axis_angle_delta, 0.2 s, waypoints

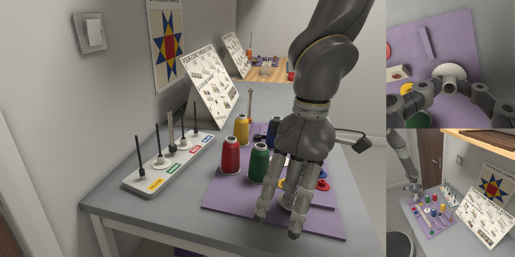R 461 66 53, 2 6 -100, 26 96 6, 16, tips 0 -23 175, 30 119 162, 0 17 177, -30 119 162. Base. Camera 511 503 404, 33 -83 -44, -94 -35 -4

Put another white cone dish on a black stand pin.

position: 1.2 -0.6 4.0; rotation: 0.00 0.01 -1.00 3.3; gripper: 0.2; thumb: 0.0 1.0 -0.3; index: 0.0 -0.8 0.6; middle: 0.0 -1.4 -0.6; ring: 0.0 -0.9 0.7
